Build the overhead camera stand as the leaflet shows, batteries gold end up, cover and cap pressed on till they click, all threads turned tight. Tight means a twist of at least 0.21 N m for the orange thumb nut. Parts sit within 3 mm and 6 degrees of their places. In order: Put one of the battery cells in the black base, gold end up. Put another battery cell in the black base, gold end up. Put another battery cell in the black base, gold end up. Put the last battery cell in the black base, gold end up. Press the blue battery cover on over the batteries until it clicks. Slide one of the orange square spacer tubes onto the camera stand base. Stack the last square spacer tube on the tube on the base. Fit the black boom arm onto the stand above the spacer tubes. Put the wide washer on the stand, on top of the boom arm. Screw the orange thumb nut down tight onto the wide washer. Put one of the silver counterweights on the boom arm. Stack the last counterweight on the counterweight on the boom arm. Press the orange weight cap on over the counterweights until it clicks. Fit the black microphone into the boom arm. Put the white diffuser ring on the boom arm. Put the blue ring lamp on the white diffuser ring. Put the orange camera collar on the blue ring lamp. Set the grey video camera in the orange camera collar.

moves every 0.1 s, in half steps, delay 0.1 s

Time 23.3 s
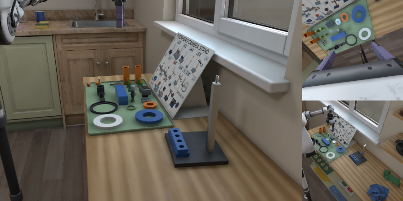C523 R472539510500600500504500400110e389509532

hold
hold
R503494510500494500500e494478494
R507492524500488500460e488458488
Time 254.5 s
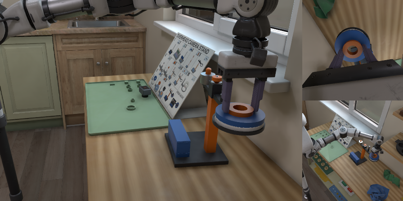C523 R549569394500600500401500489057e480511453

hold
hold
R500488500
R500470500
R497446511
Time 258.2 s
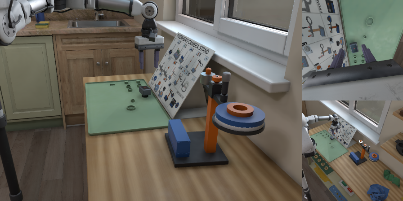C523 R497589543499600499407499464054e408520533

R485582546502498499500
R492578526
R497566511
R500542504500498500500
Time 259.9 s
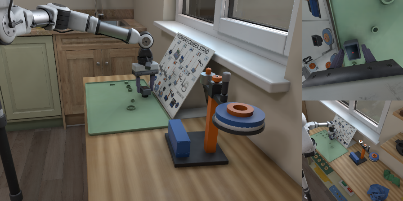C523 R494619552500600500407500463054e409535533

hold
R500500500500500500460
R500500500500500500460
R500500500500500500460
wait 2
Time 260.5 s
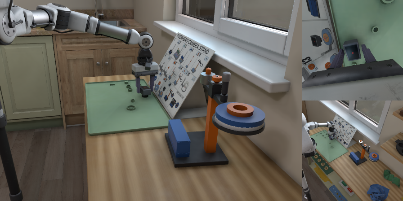C523 R494619552500600500407500463050e409535533

R500500500500500500460
R500500500500500500490
R500500500500500500490
R500496500500500500490
R500480500
R502458499
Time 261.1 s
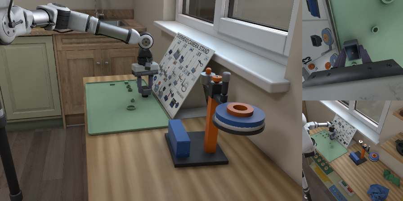C523 R494618552500600500407500463039e409535533

R502428496
R504406491
R507396480
R511396468498502501500
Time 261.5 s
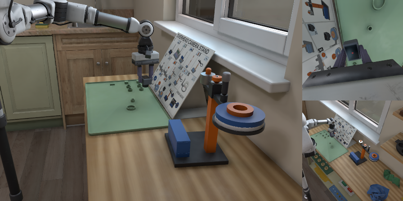C523 R494603551500600500407500463039e407528533

R516400453
R521406441496504500500
R524416427496504500500
R526426419496504500500
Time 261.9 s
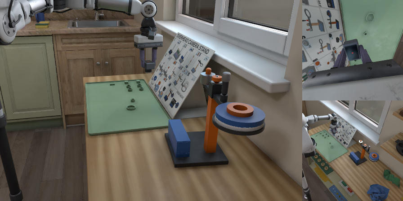C523 R499581539500600498406500465039e408515532

R528434414497504499500
R530438410497506499500
R530438410496506500500e533476485
R530438410496506500500
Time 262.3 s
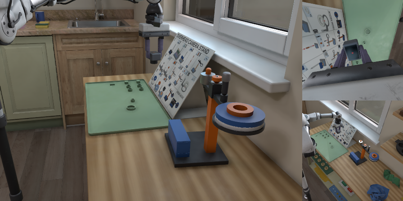C523 R505568521500600496405499468039e414508529

R530440410496504500500
R531438407497504499500
R531440407496504500500
R532440409496506500500
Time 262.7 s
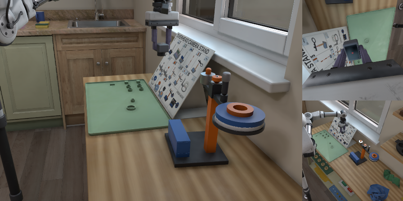C523 R511556502500600494404498471039e422502524

R530442410496506500500
R531442407496506498500
R532448404496504498500
R533452403497504499500
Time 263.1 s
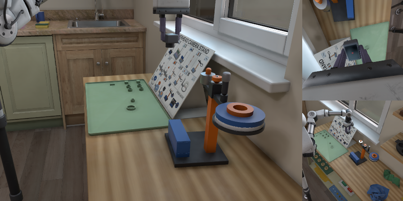C523 R516546486500600491403498475039e429497520

R536460400496506500500
R536466397496506498500e561496457
R535476395496506498500e567518460
R535482395496506498500e568520455
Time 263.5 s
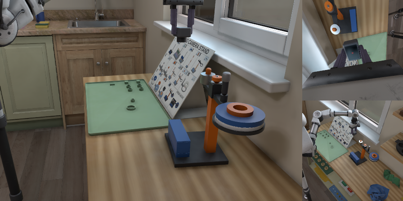C523 R524538463501599489402498479039e444495509

R539492393496506500500e565512445
R539498393496504500500e561502438
R539504393496504498500e558506437
R537510394496504498500
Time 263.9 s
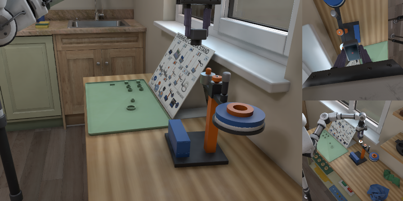C523 R531537444500599486402497482039e454497500

R537518394496506498500
R538522396496506498500
R538526396496506498500
R538526396496504498500
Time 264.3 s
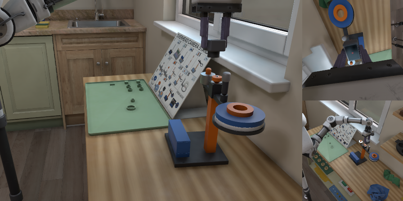C523 R539541423501599484401498486039e465499487

R538526396496504498500
R536526400496504498500
R529540413496504498500
R525552432
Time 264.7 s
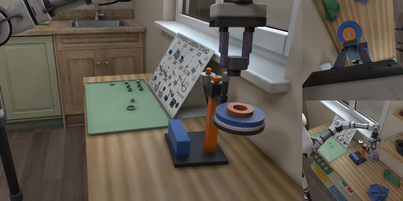C523 R546546402501598482401499489039e474503469

R515556463499502498500
R506550487
R500530500
hold
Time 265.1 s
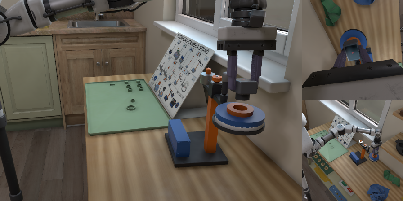C523 R549557395501598481400499490039e478509462

hold
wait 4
R501498502
hold
hold
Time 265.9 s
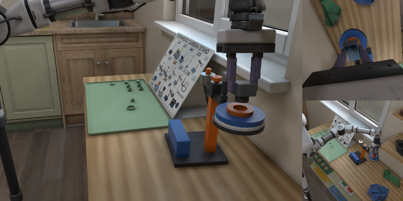C523 R549557396501598481400499490039e478509463

hold
R498508497499500498500
R497516495501500497500
R496518498
R500512500
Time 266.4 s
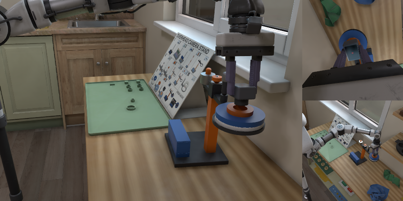C523 R549559395502598481400501490039e478510464

R499508503
R499504505
R499504505
R501506502
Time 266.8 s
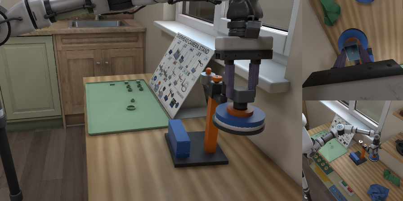C523 R549561396503598481401501490039e478511465

R501506497504500500500
R500504496510500501500
R500500496517500501500
R501500497522500501500
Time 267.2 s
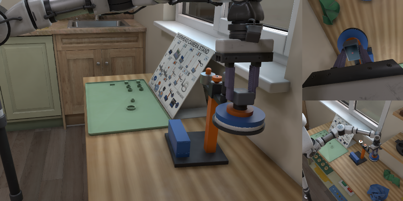C523 R549562395502599487400501490039e478510461

R501500497521500499500
R501500497514500501500
R500500500507500500500
R500500500
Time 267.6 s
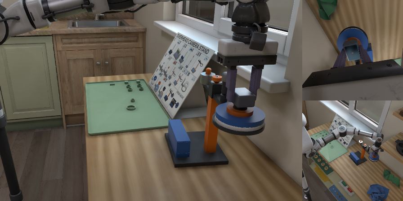C523 R549562395501600498400501490039e479509455

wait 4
R499500498
R499502498
hold
R500500500
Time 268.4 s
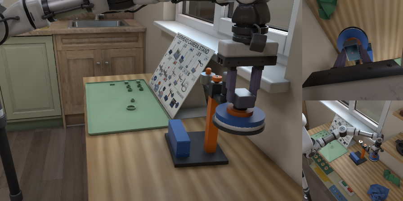C523 R549563394501600498400501490039e479509454

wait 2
R500508500
R499516498
R499516498
hold
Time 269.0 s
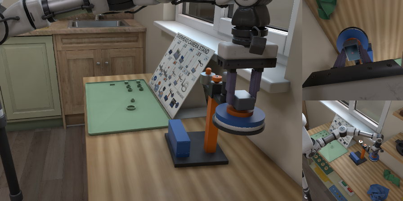C523 R549564394501600498400501490039e479509455

hold
hold
R500502500500500500515
hold
hold
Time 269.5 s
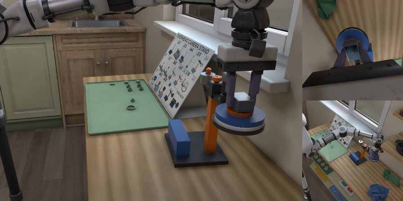C523 R549565394501600498400501490042e479510454

hold
hold
hold
R500490500
R500472500
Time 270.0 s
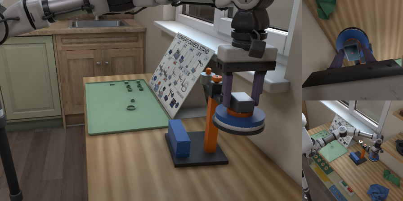C523 R549565394501600498400501490054e479510455

R495454508
R485442518
R469442537500500500516
R449452558
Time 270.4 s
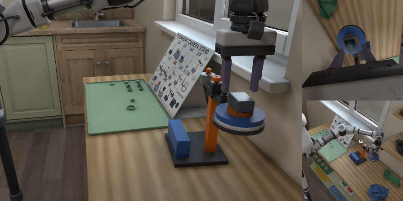C523 R546554398502600498400501490054e477504459

R435466574
R430472579
R429478580
R429482580e450484595
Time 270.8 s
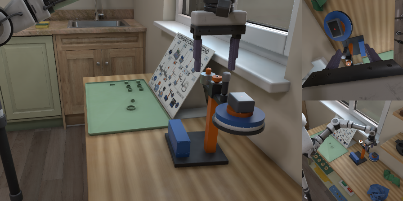C523 R532548413502600498400502490070e468497479

R427488581
R427492581
R427496581
R426502579e437512582
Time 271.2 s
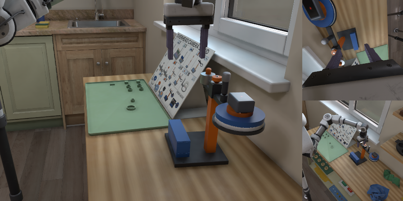C523 R519546427502600498400502490070e459495493

R428506578e440532582
R431508576e437530575
R442514563e443518557
R461524540
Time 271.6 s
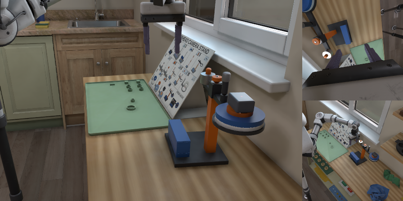C523 R505547442502600498400502490070e446498509

R482526517
hold
R498506501
hold
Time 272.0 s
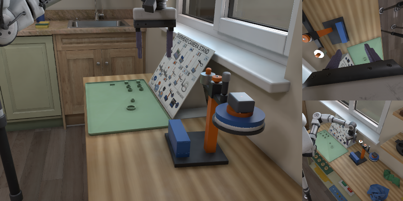C523 R502551446502600498400501490070e440501514

hold
hold
hold
hold
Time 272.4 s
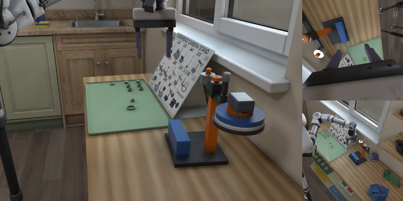C523 R501551446501600498400501490070e440501514

hold
hold
hold
hold
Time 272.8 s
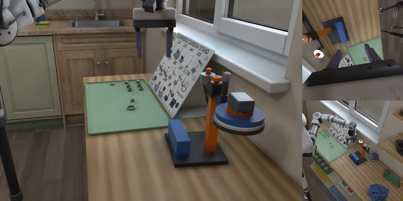C523 R501551446501600498400501490070e440501514

done
